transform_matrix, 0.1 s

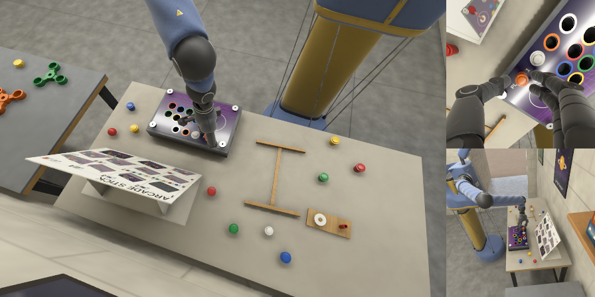R 680 -378 95, 0 -2 -100, -75 -66 1, 38, tips 0 -31 177, 15 29 178, -15 29 178. Base. Camera 971 -183 765, -36 -17 -92, -40 92 -1
matrix: 0.665 -0.747 -0.004 0.680 -0.747 -0.665 -0.016 -0.378 0.009 0.014 -1.000 0.095; gripper: 0.038; thumb: 0.000 -0.031 0.177; index: 0.015 0.029 0.178; middle: -0.015 0.029 0.178
base: 0.000 0.000 0.000

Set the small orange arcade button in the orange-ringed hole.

matrix: 0.662 -0.749 -0.005 0.680 -0.750 -0.662 -0.009 -0.377 0.003 0.010 -1.000 0.091; gripper: 0.037; index: 0.015 0.030 0.178
